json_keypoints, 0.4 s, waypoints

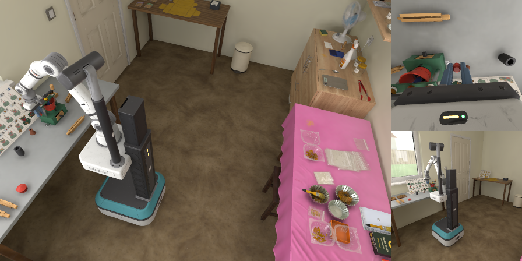R 533 9 200, 0 0 -100, 0 100 0, 17. Base. Camera -667 831 1441, 12 -63 -77, -96 -27 7
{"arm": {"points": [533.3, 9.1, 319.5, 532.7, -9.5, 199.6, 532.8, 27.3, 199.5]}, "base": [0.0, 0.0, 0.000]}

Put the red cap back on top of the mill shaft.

{"arm": {"points": [571.9, -68.5, 397.9, 571.2, -78.9, 278.0, 571.2, -58.9, 277.9]}, "base": [0.1, 0.0, 0.000]}
